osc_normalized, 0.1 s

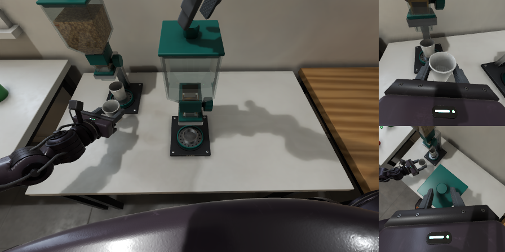R 421 -63 456, 39 30 -87, 61 -79 0, 43. L 528 207 115, 85 -31 -42, -38 -92 -7, 55. Base. Camera 123 -9 588, 54 -8 -84, -14 -99 0

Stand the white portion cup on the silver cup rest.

[0.000, 0.000, 0.000, 0.000, 0.000, 0.000, 0.22, -0.070, -0.131, -0.009, -0.009, 0.010, -0.041, 0.05, 0.000, 0.000, 0.000]
